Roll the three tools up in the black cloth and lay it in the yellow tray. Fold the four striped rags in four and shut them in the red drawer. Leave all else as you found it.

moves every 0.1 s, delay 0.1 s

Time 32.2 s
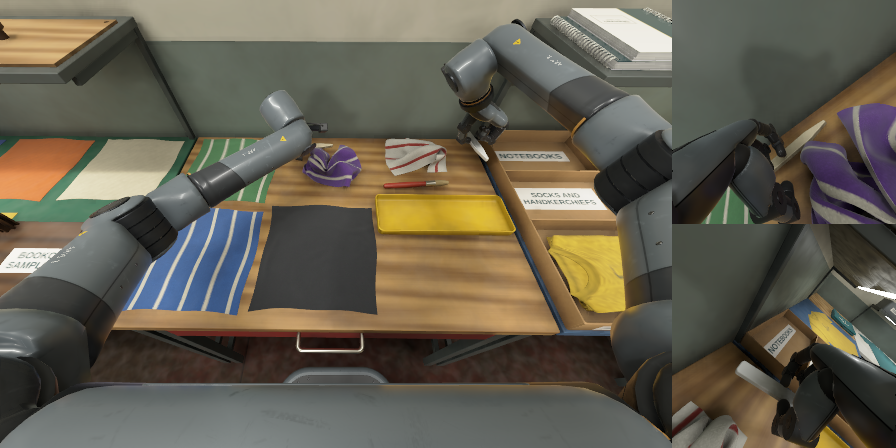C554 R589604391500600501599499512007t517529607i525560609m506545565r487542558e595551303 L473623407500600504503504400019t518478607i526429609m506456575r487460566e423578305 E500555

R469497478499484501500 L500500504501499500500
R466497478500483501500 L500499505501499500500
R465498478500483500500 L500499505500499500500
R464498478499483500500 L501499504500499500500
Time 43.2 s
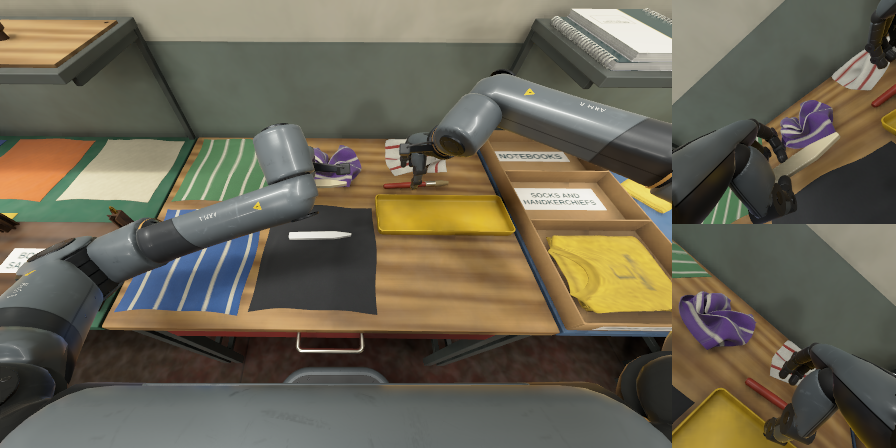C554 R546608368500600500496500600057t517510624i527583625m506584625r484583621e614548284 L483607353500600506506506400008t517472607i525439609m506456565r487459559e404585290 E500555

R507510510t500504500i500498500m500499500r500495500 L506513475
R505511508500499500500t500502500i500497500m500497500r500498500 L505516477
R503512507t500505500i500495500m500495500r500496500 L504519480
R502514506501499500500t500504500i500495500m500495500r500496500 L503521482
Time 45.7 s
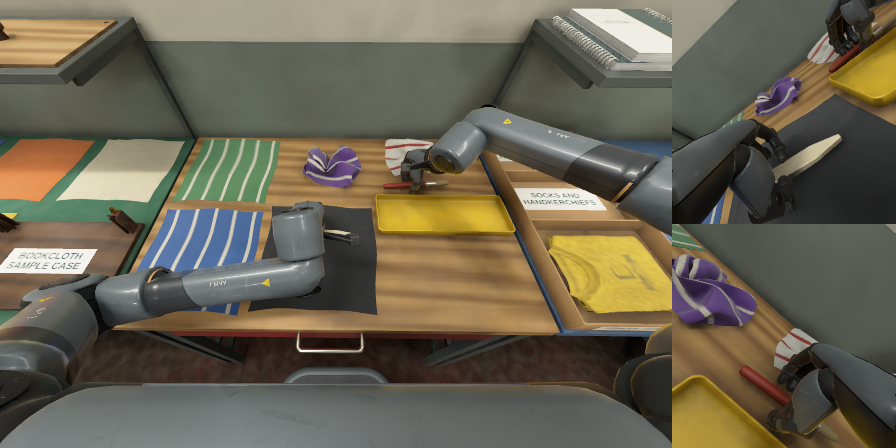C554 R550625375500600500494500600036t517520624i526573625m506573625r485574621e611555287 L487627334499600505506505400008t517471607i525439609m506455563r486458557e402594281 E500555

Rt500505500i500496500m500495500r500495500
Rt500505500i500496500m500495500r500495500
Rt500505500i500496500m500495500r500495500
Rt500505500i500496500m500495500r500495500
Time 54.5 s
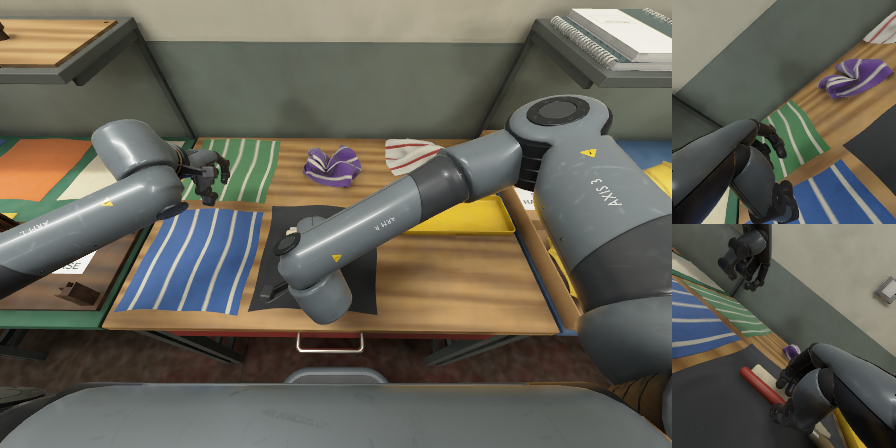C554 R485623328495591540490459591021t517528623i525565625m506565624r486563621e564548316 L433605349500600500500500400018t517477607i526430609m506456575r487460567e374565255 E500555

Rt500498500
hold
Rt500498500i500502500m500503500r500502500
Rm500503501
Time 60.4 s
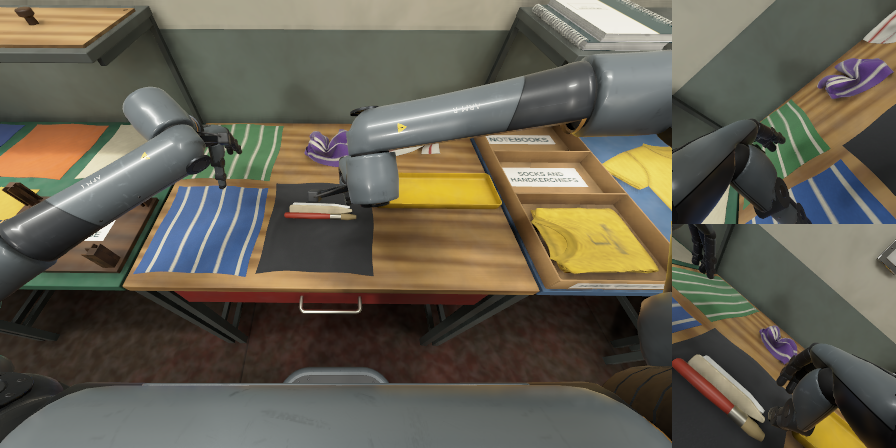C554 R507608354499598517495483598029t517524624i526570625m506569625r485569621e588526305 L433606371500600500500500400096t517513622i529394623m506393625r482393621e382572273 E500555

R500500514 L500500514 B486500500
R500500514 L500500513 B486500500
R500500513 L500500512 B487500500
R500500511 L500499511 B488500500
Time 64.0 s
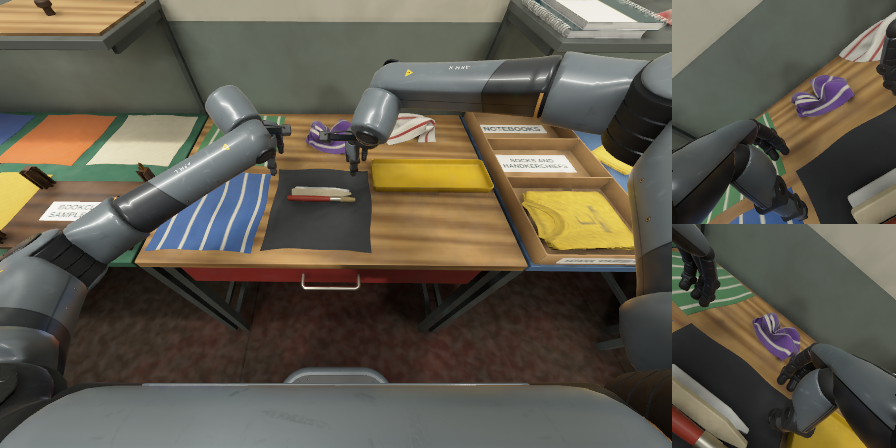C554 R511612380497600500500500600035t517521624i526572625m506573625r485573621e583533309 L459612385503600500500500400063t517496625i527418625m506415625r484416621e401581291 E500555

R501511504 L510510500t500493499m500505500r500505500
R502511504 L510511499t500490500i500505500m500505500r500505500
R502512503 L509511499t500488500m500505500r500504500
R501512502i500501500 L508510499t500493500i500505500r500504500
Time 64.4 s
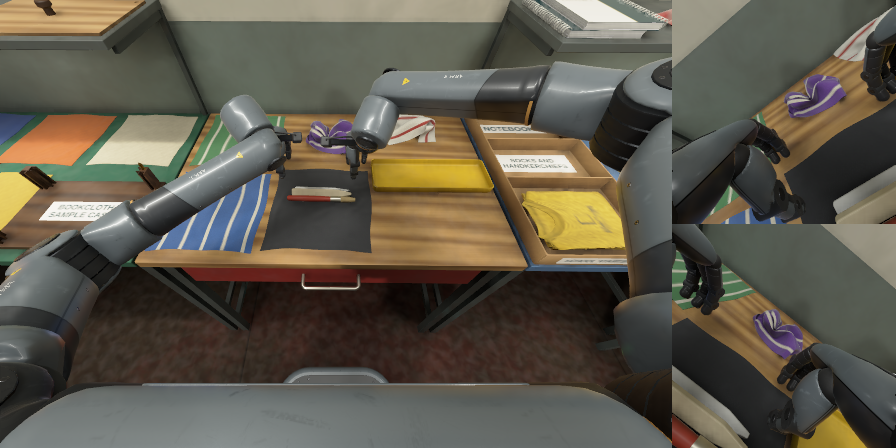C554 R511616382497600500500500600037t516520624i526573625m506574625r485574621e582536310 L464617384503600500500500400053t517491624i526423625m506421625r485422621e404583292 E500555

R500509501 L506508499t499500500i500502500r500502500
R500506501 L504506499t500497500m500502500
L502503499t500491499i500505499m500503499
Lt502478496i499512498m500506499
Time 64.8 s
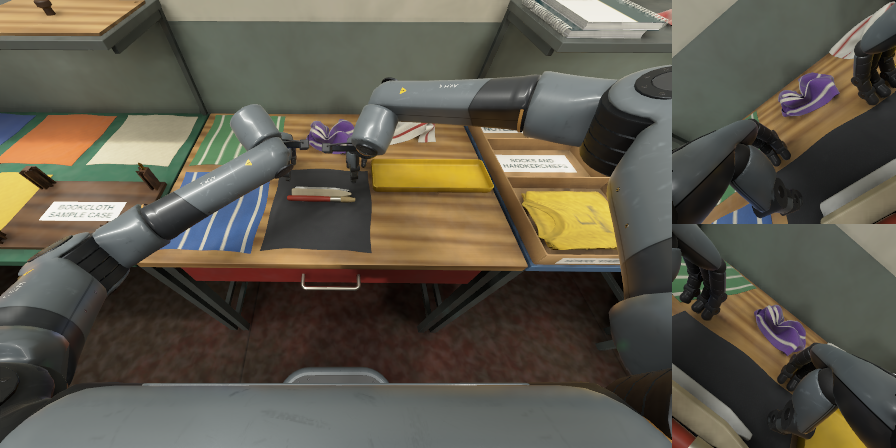C554 R512621383497600500500500600038t516520624i526574625m506574625r485574621e581538311 L467621384503600500500500400043t517485624i526426625m506425625r485425621e405584292 E500555

L500500500t500498500i500500499m500501500
Lt499506501i501494501m500498501
hold
R500501499 L500501500m500499500
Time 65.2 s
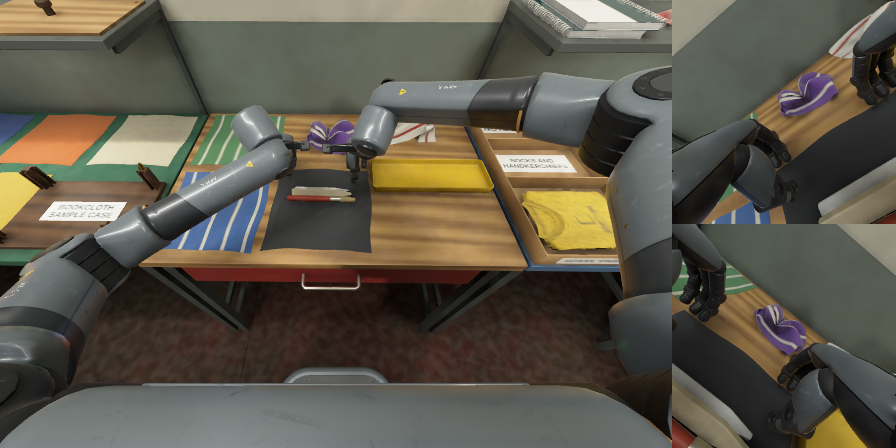C554 R512621383497600500500500600038t516520624i526574625m506574625r485574621e581538311 L467621384503600500500500400032t517476623i526429624m506427624r485425621e405585292 E500555

R500502499 L500502500t500502500
R501504499 L500503499
R500505499 L500504499m500499500
R500505498 L500506499t500501500e498499500
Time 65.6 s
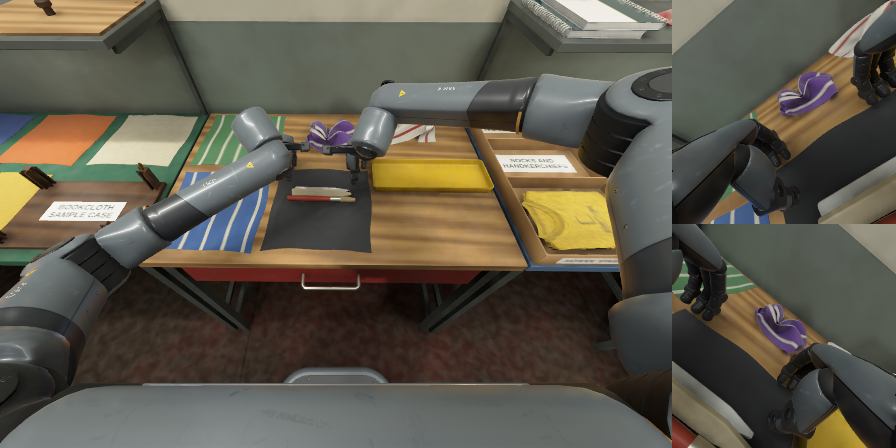C554 R512622383497600500500500600038t516520624i526574625m506574625r485574621e581538311 L467622384503600500500500400038t516480624i526426625m506426625r485425621e405585292 E500555

R500505498 L500506499
R500505499 L500505499
R500505499 L500505499i500499500r500499500
R500504499 L500504499
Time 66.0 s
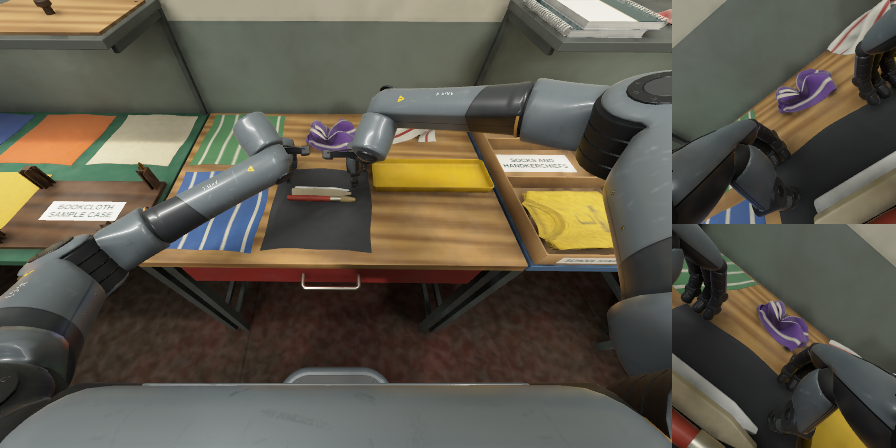C554 R512624382497600500500500600038t516520624i526574625m506574625r485574621e581539311 L467624384503600500500500400039t516481624i526426625m506425625r485425621e405585291 E500555

L500503499
R500502498
hold
hold
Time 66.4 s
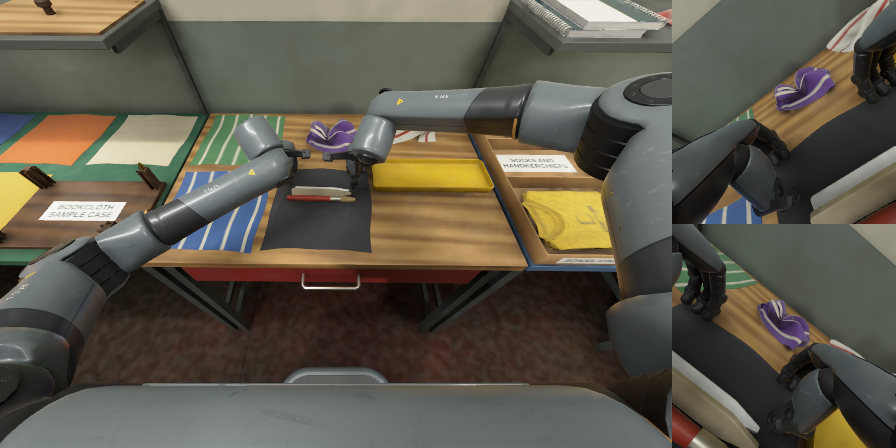C554 R512625382497600500500500600038t516520624i526574625m506574625r485574621e581540311 L467625383503600500500500400040t516481624i526425625m506425625r485425621e405585291 E500555

R500502500
hold
Rt501500499 L500502500
L500503500
L500503500
Rm500501500
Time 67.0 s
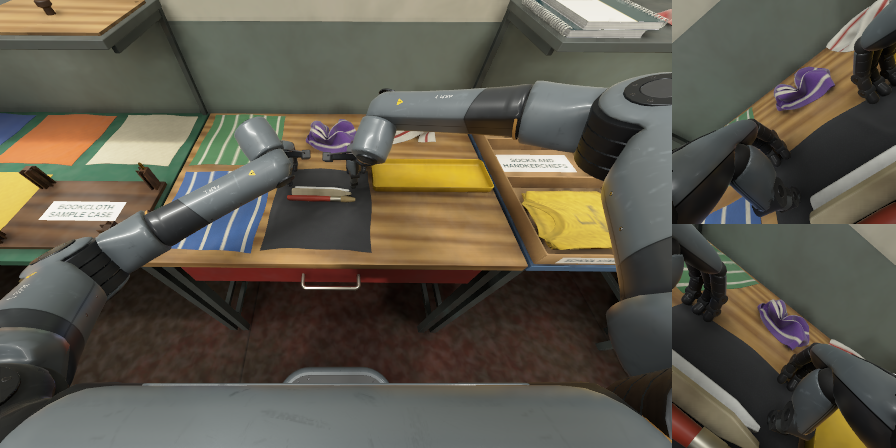C554 R512625382497600500500500600038t517520623i526574625m506574625r485574621e581540311 L467626384504600500500500400040t516481624i526425625m506425625r485425621e405586291 E500555

Lt501501500m500499500
hold
Rt500502501i500498500m500498501r500499500 Lt501499500i500502500m500502500r500502500
R500501499t500503500i500497499m500499500r500495500 Lt501494500i500504500r501506500
Rt500511498i499493498m500497499 L500502499t501486498i499508499m500504500
R500502499t501518496i499489498m500494499r500495500 L500502498t502479496i499511498m500505499r500505500
R500501498t501517496i499490498 L499502498t501482496i499510498m500506499r500504500
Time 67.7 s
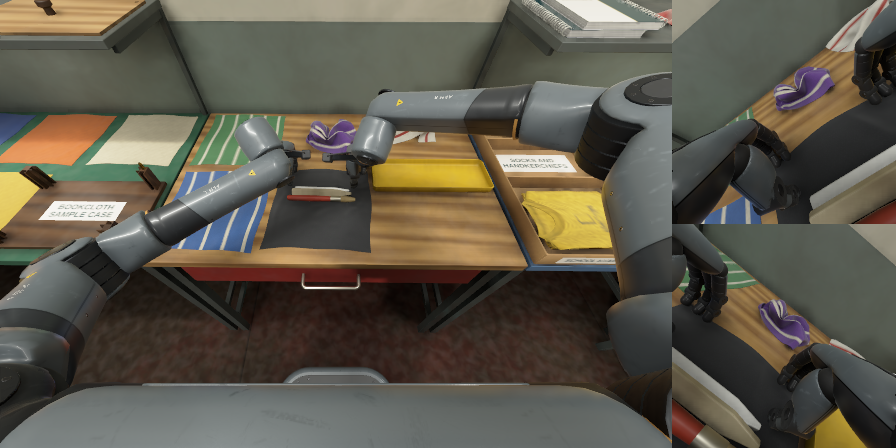C554 R512625382497600500500500600031t517524623i526570624m506573624r485570621e581539311 L467626383504600500500500400031t517476623i526429625m506427624r485429621e405586291 E500555

Rt501511497i499493499m500495499r500497500 L499502497t501488497i499508498m500506499r500505500
R500500498t500504500m500496500r500496500 Lt500498500i500503500r500505500
R500500498t499488504i500505502m500498501r500499500 L500501498t500496499i500504499m500505500r500505500
R501500498t499492503i500504502m500501501r500497500 L500501498i500504499m500504500r500504500
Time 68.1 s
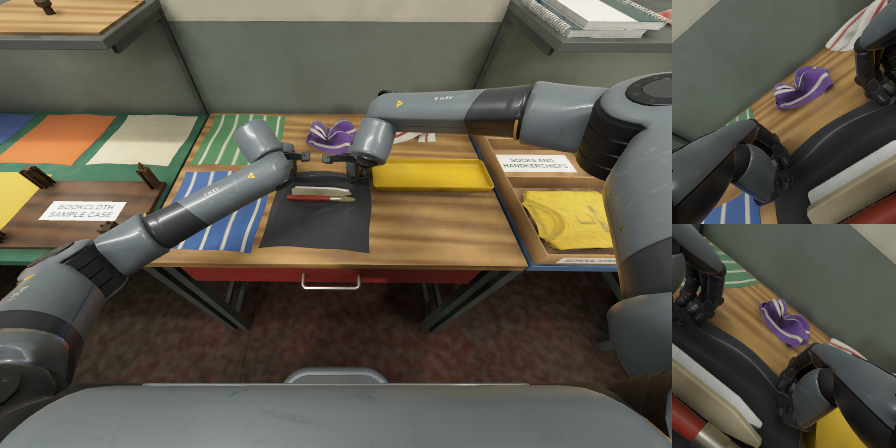C554 R512625381497600500500500600006t518541619i525560622m506566623r486566621e581539311 L467626382503600500500500400005t518458619i525440622m506435623r486435621e404586290 E500555

Rt500504499i500498500m500499500r500496500 L500500498t500495499i500504499m500504500r500504500
R500501498t501516495i499491498m500497499 L500500498i500504500m500503500
R500501498m500496499 L500501498t500495499m500503500r500502500
R500500498t501505499i500496499r500498499 L500500498t501494498i500506499m500503500r500503500
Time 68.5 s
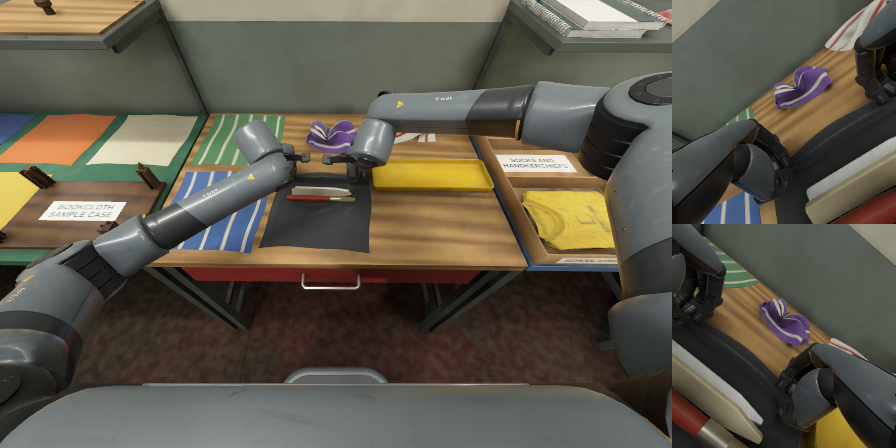C554 R512625380497600500500500600005t518541620i525559623m506564623r486562621e581539311 L467626381503600500500500400000t518457620i525442623m506439623r486440621e404586290 E500555

R500500498t501505499i500495499m500497500 L500501497t501493498i499507498m500503500r500503500
R500500498t501506498r500498500 L500501497t501492498m500503500r500503500
R500500498t501506498i499494498m500497500r500498500 Lt501492497i499508497r500502500
R500500498t501507498i499493498r500498500 L500501498t501491496i499509497m500502499r500502500
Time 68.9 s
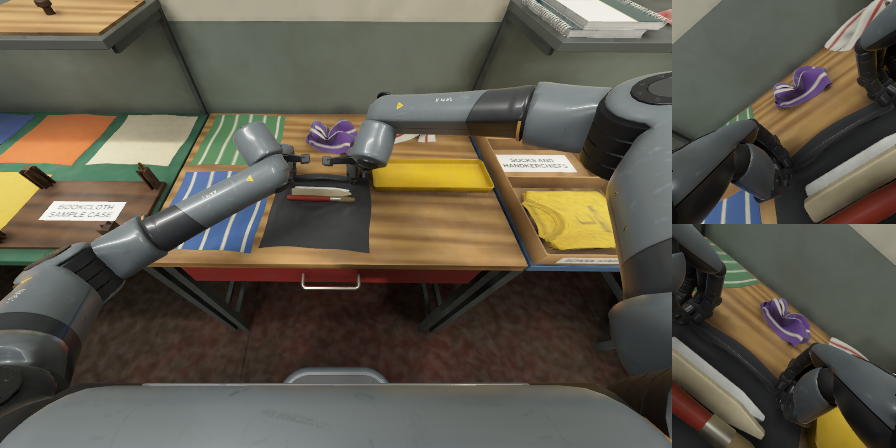C554 R512625379497600500500500600000t518544620i525558623m506560623r486560621e582539311 L467626380504600500500500400000t518456620i525442624m506443623r487443621e403586289 E500555

R500500498m500498500r500498500 L500501498m500502499r500502500
Rt501508498i499492498m500498500r500498500 L500501498
R500500499t501508497i499491497r500498500 Lt502491497
Rt501509497m500498500r500498500
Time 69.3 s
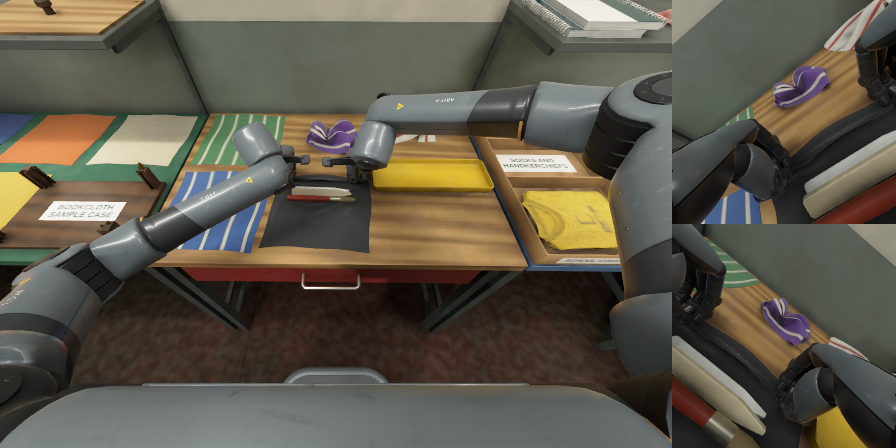C554 R512625378497600500500500600000t518545620i525559624m506558623r487557621e582539311 L467626380504600500500500400000t517456620i524442624m506444623r487446621e403587289 E500555

Ri499490496m500498499r500498500
Rt501509496 Li499510497m500502500r500501500
Rt501509496m500498499r500499500
Ri499489497 Lt502490496m500503499
Li499511496r500501500
hold
Rt501510496m500498500r500499500
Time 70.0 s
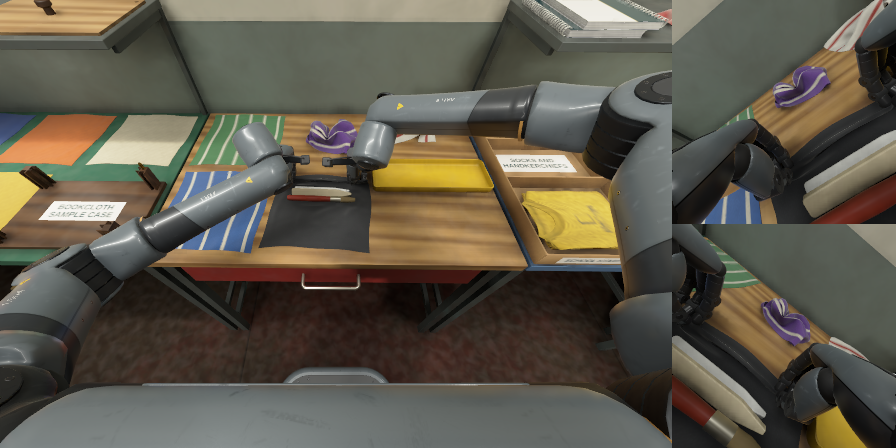C554 R512625378497600500500500600000t518545621i524558625m506556622r487554621e582539311 L467626380504600500500500400000t517456621i524443624m506445623r487447621e403586289 E500555

hold
Ri499489496
hold
Rt501511496
Rm500498499 L500501499
R500499499501500500500 L500500499501500500500
R500497499502500500500i499488496r500499500 L500498498502500500500
R500495498504500500500m500497499 L500494497503500500500
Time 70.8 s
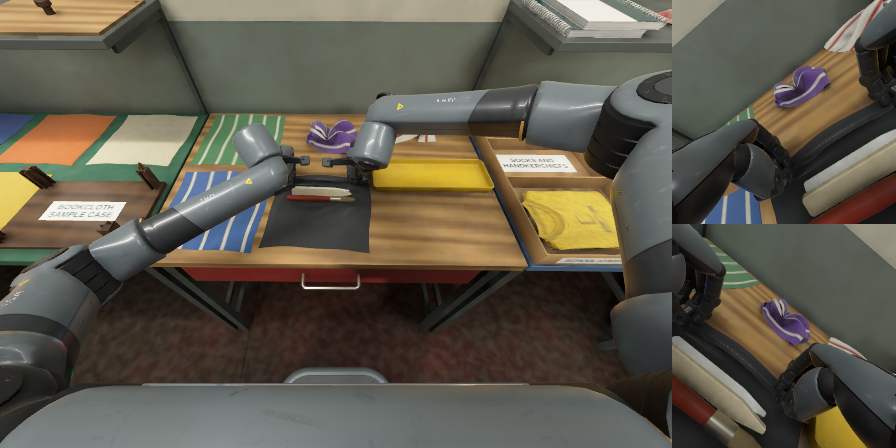C554 R512625378497600501500499600000t517546621i525558625m506556623r487553621e582538310 L467626379504600501500501400000t517456621i524443624m506445623r487448621e403587288 E500555

R500492497505500501500 L500492497504500500500
R500491496505500501500t502512495 L500491497505500500500
R500492496505500500500r500499500 L500491497505500500500
R500492497505500500500 L500492496505500500500
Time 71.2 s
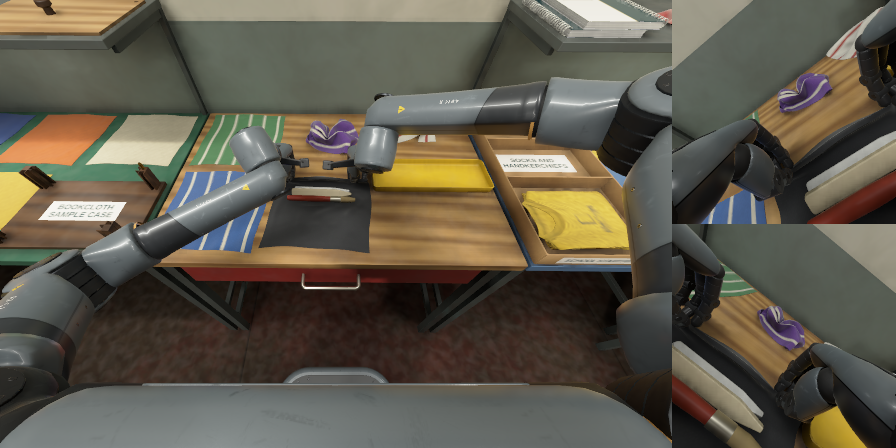C554 R512621377496600508500492600000t517545621i524558625m506555623r487552621e584536309 L467622378504600508500508400000t517456621i524443624m506445623r487448621e401587286 E500555

R500493497504501500500 L500494497504500500500
R500495497 L500495498503500500500
R500497499502500499500 L500496499502500500500
hold
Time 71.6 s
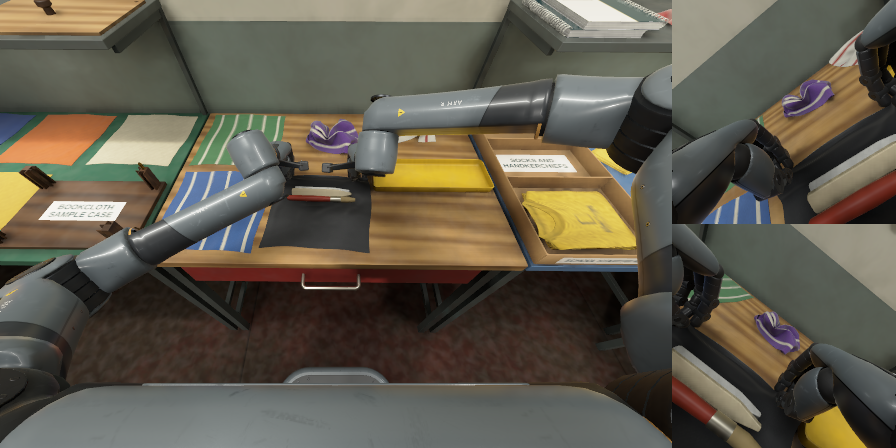C554 R512619376496599513501487599000t517545621i524558625m506555623r487552621e585535309 L467620377504599513500513401000t517456621i524443624m506445623r487448621e400587284 E500555

hold
hold
hold
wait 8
R500499498502500501500 L500499498502500500500
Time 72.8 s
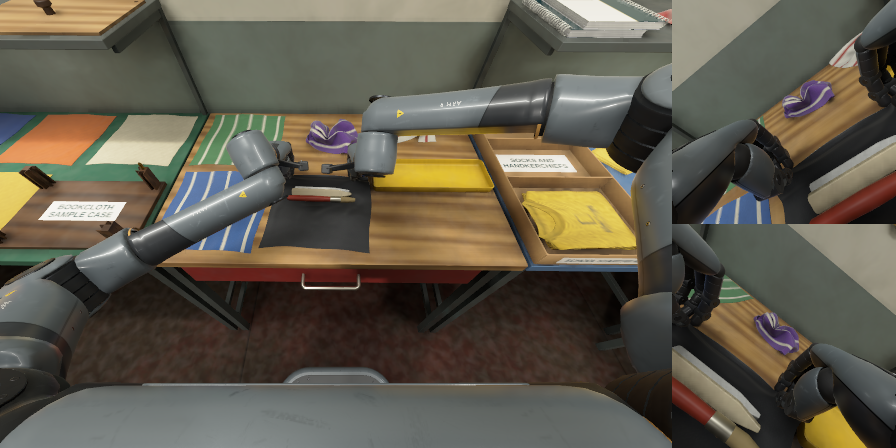C554 R512619376497599514500486599000t517545621i524558625m506555623r487552621e585535309 L467620377504599514500514401000t517456621i524443624m506445623r487448621e400587284 E500555

R500498495504500501500 L500498495504500500500
R501497493506500500500 L500497492507500500500
R500496491508500499500 L500497490509500500500
R500497489510500499500 L500498488509500500500
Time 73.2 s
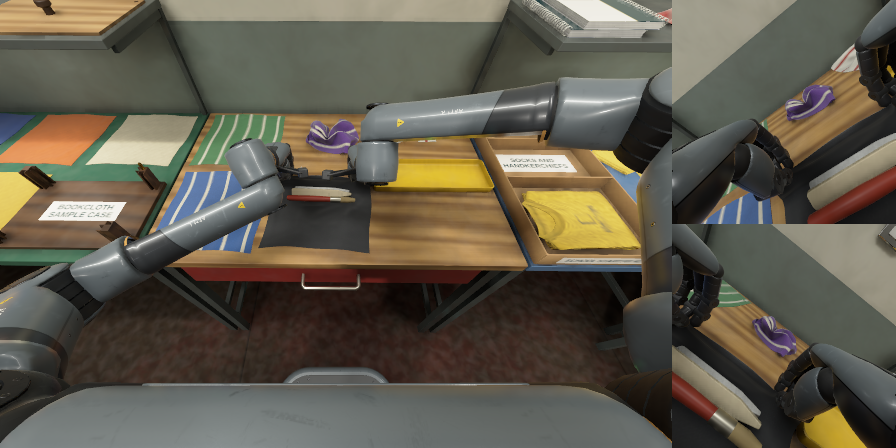C554 R512618374496598521500479598000t517545621i524558625m506555623r487552621e586534308 L467618375504598521500521402000t517456621i524443624m506445623r487448621e398589281 E500555

R500498488510500500500 L500499488510500500500
R501500488510500500500e501501500 L500500488510500500500e493504484
R501501488510500500500 L500501487509500500500
R500501488509500500500 L500502488509500500500
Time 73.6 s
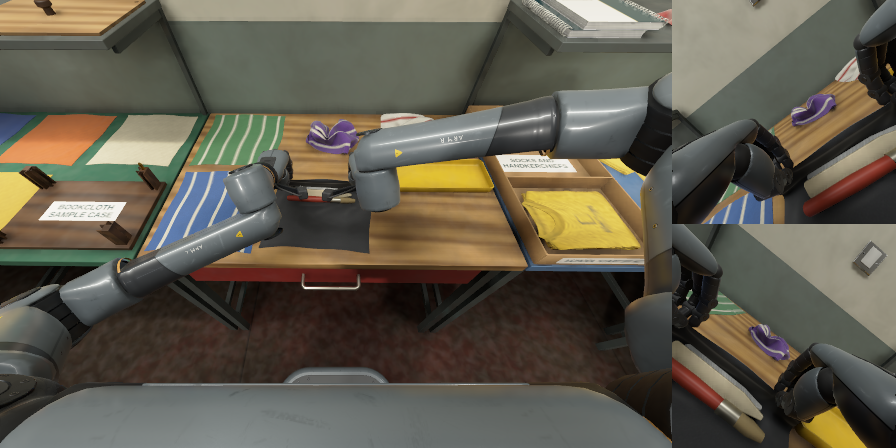C554 R512617369497593536500464593000t517545621i524558625m506555623r487552621e587535307 L467618370504593535500536407000t517456621i524443624m506445623r487448621e395591274 E500555

R499503488508500500500 L500503488508500500500
R498504488507500500500e486491506 L500503489507500500500
R500504489506500500500m500497499e473476509 L500504490507500500500
R500502493505501500500e475476507 L499504492505500500500
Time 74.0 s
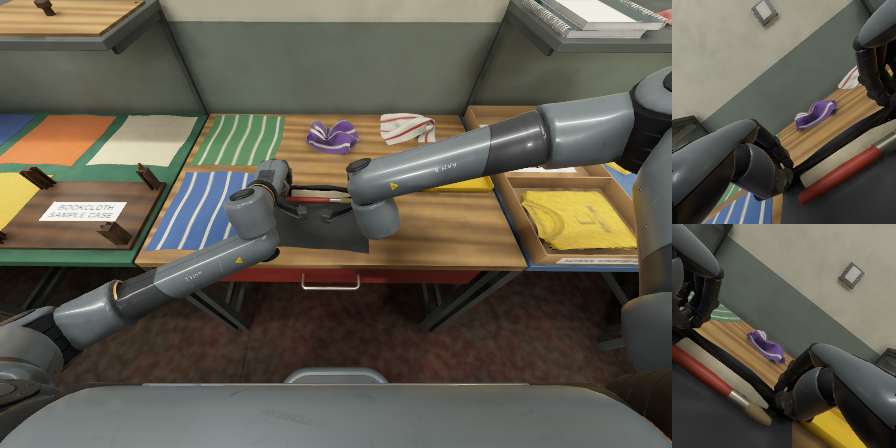C554 R511618364496589546500454589000t517545621i524558625m506555623r487552621e585535308 L467619366504588546500546411000t517456621i524443624m506445623r487448621e393594267 E500555

R501502495503501500500i499488495e480487505 L499503495503500500500
Re491493502 L501501498
hold
R500500500500500499500
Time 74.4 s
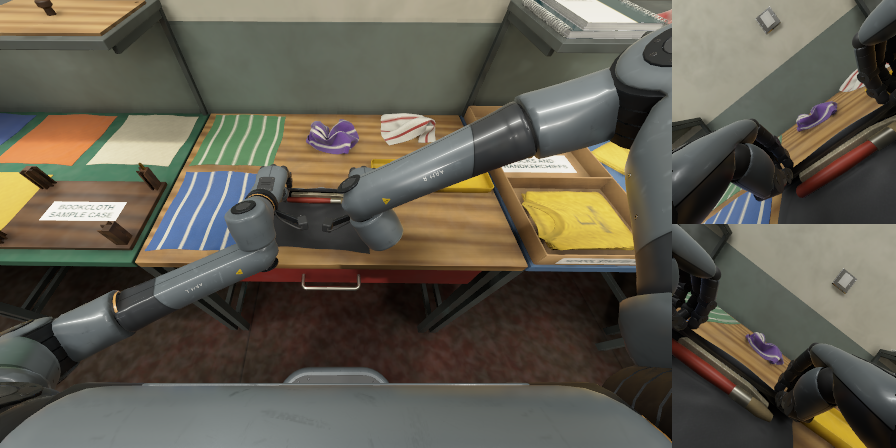C554 R512619363496587550501450587000t517545621i524558625m506555623r487552621e577528311 L467620364504587550500550413000t517456621i524443624m506445623r487448621e393595264 E500555

hold
R500500500
hold
L500500499
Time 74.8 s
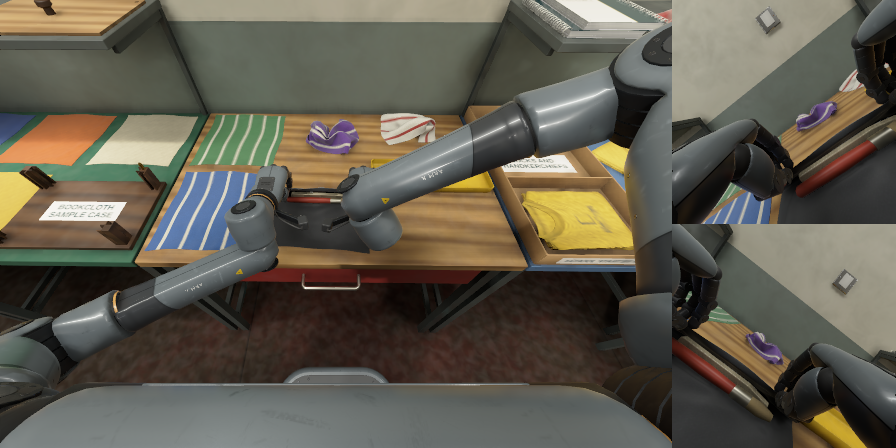C554 R512619363497587550500450587000t517545621i524558625m506555623r487552621e577528311 L467620364504587550500550413000t517456621i524443624m506445623r487448621e393596264 E500555

R500500498 L500500498
R500500496 L499500497
R500500494 L499500495
R501501493e499497500 L499500493
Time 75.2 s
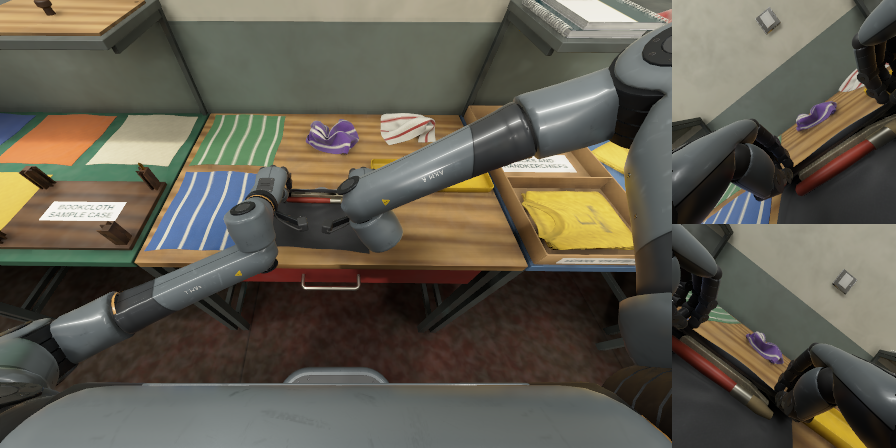C554 R512619361497587550500450587000t517545621i524558625m506555623r487552621e577528311 L467620362504587550500550413000t517456621i524443624m506445623r487448621e393596263 E500555

R501501492e498496500 L499501493
R501501492e498497500 L499501493
R501501492e496497501 L499502493
R501502493e496497501 L499502493
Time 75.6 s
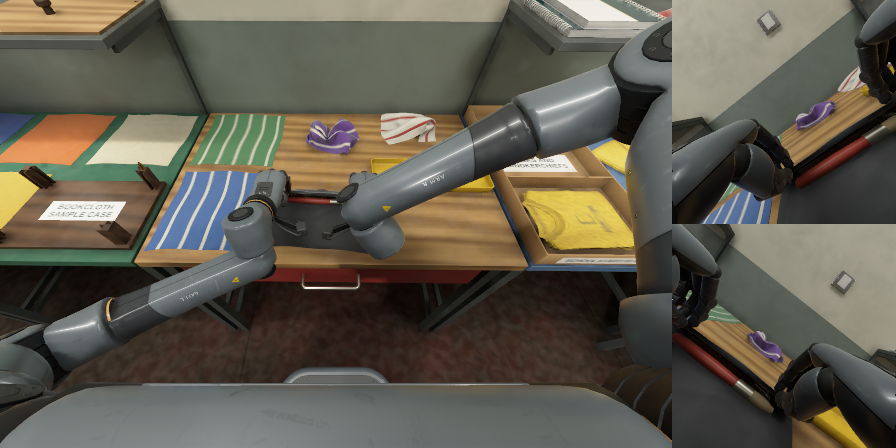C554 R512619358497587550500450587000t517545621i524558625m506555623r487552621e576527311 L466620360504586550500550413000t517456621i524443624m506445623r487448621e392596261 E500555

R501503493e496498501 L499503493
R502503492e495498501 L499503494
R501503493e493498502 L499504495
R501505494e493499502 L499505495
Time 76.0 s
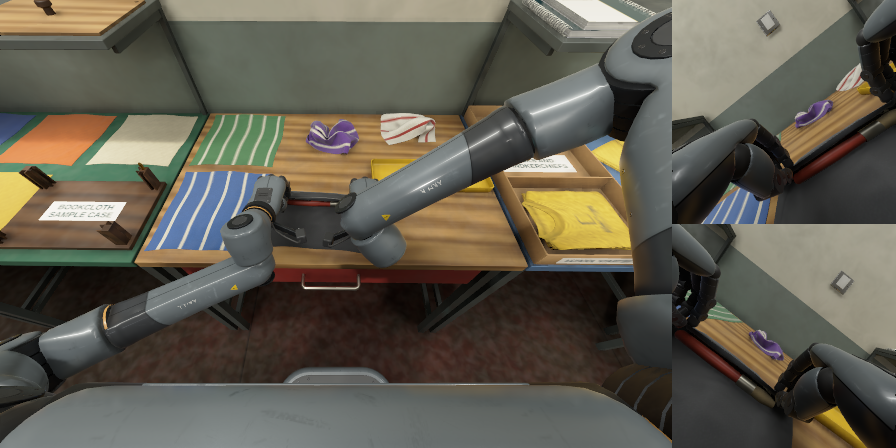C554 R512620355497587550500450587000t517545621i524558625m506555623r487552621e574526311 L466622357504587550500550413000t517456621i524443624m506445623r487448621e391596259 E500555

R502506495e492499502 L499505495
R501505496e492499502 L499505496
R501503497e495500501 L499504498
R501503498e497501501 L499503499
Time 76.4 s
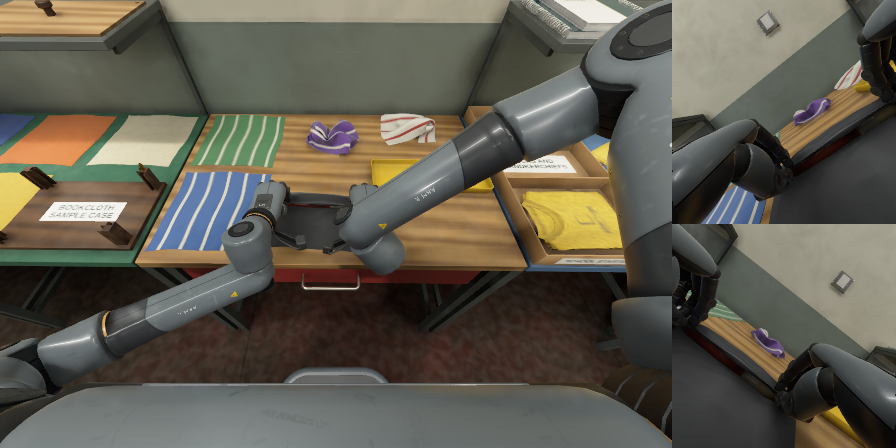C554 R512623353497586550500450587000t517545621i524558625m506555623r487552621e571526312 L466624355504587550500550413000t517456621i524443624m506445623r487448621e391596257 E500555

hold
hold
hold
L499501500
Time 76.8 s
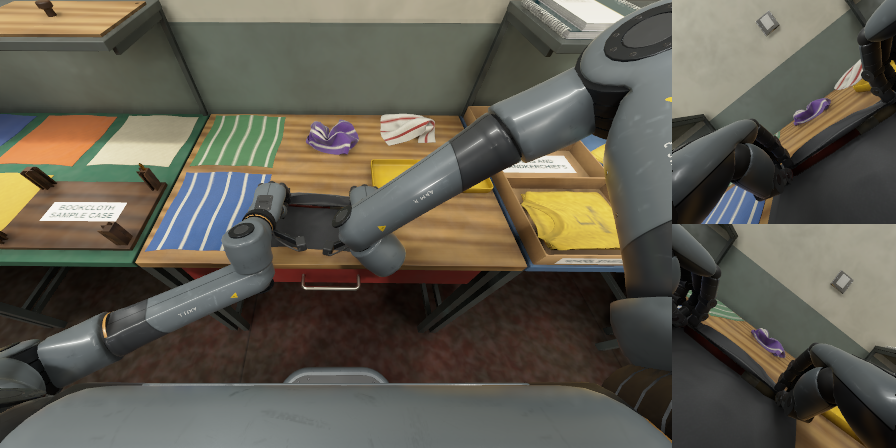C554 R512623353497586550500450586000t517545621i524558625m506555623r487552621e570526313 L466624355504586550500550414000t517456621i524442624m506445623r487448621e391596257 E500555

hold
hold
hold
Rt501509496i499490496m500498499r500501500
Rt500499500i500495498m500501500r500504500
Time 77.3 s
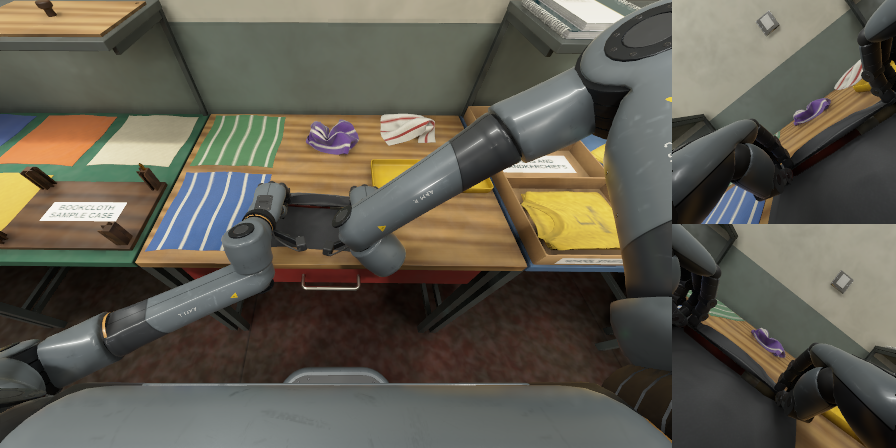C554 R512623353497586550500450586000t517545621i524558625m506555623r487552621e570526313 L466624355504586550500550414000t517456621i524442624m506445623r487448621e391596257 E500555

Rt500491502i500501500m500504501r499508500
R501500500t500489502i500502500m500504501
Rt500490502m500503501
Rt500495501i500502500r500502500
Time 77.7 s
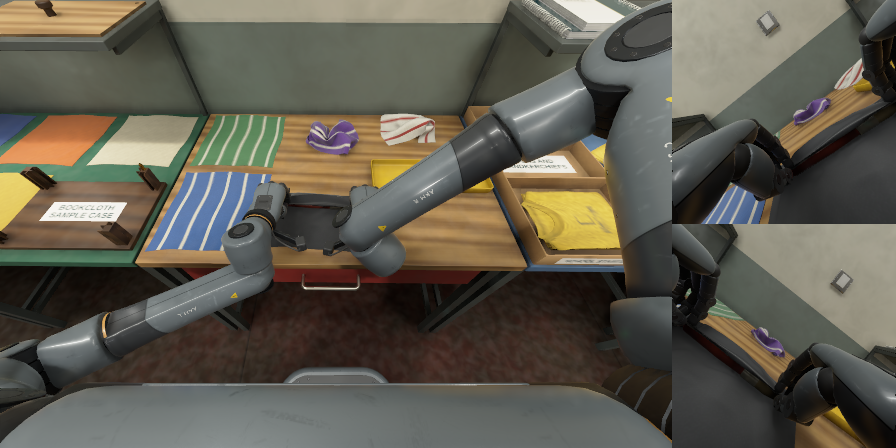C554 R512623353497587550500450587004t517538623i525559625m506558624r486558621e570526312 L466624355504586550500550413000t517456621i524443624m506445623r487448621e391596257 E500555

R500500500t500497500i500503500m500503500r500502500
R500499500r500502500
Ri500502500
Rt500498500i500502500m500502500r500502500
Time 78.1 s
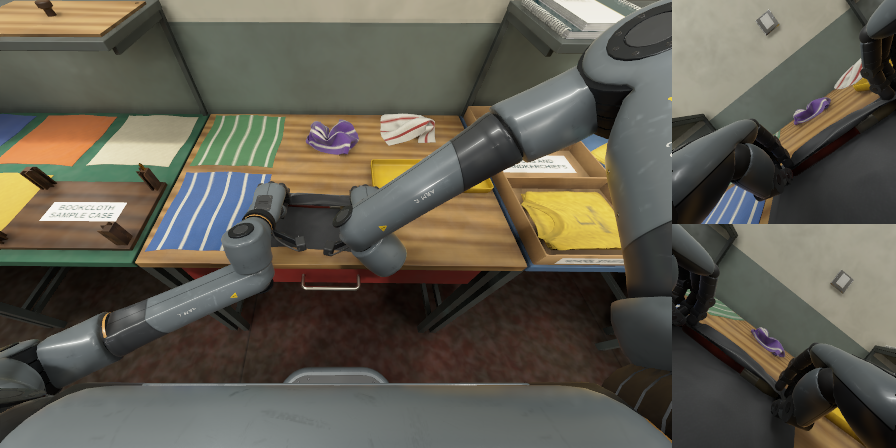C554 R513623353497587550500450587013t517532623i525562625m506561624r486561621e570526312 L466624355504587550500550413000t517456621i524443624m506445623r487448621e391596257 E500555

Rt500498500r500502500
R500499499t500497500m500502500r500503500
Rt500497500i500502500m500503500r500503500
R500498499
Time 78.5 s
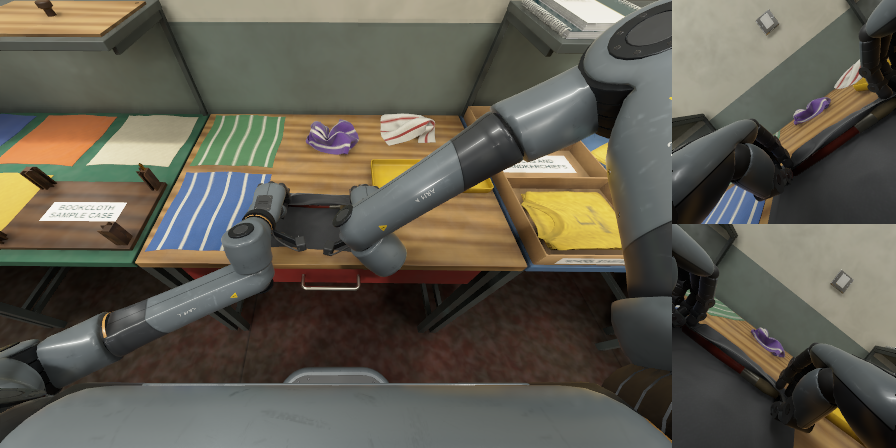C554 R513623353497587550500450587017t517530623i525564625m506563624r486564621e570525312 L466624355504587550500550413000t517456621i524443624m506445623r487448621e391596257 E500555

R501495498499500500500t500497500i500503500m500503500r500503500
R502492497498500500500
R504488496496500500500t500496500i500503500m500503500r500504500
R506485496495500500500t500498500r500502500
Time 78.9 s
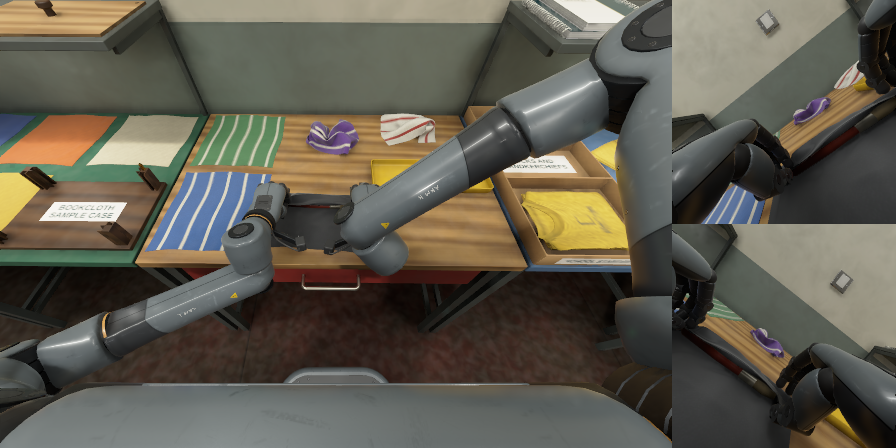C554 R513621352497587549500451587024t517527623i525567625m506567624r486567621e571523311 L466624355504587550500550413000t517456621i524443624m506445623r487448621e391596257 E500555

R509483498494500500500t500496500i500504500m500504500r500504500
R511482501493500500500t500498500i500502500m500502500r500501500
R516481502493500500500t500496500i500504500m500504500r500504500
R522481504492500499500t500498500i500502500m500502500r500502500
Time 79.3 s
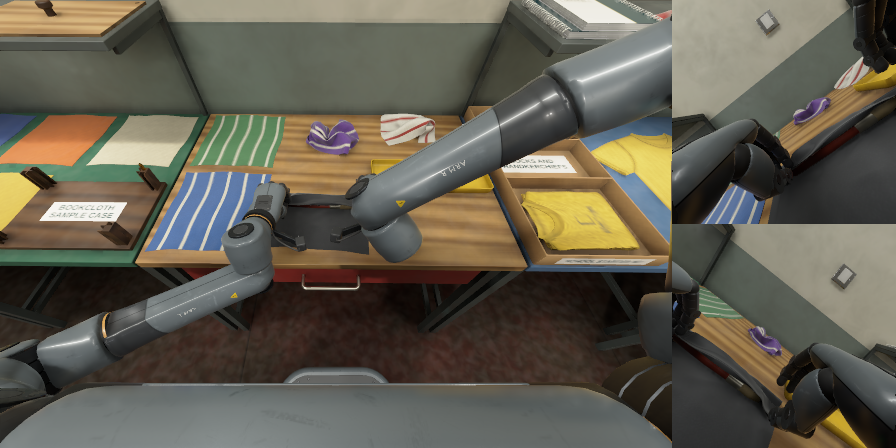C554 R517614351497591541500459591031t517523623i526570625m506571624r485571621e578515306 L466624355504587550500550413000t517456621i524443624m506445623r487448621e391596257 E500555

R528480505491500498500t500496500i500504500m500504500r500504500
R531479506490501498500t500498500i500501500m500501500r500501500
R530480506490501499500t500497500i500503500m500503500r500503500
R528482507491500499500i500501500
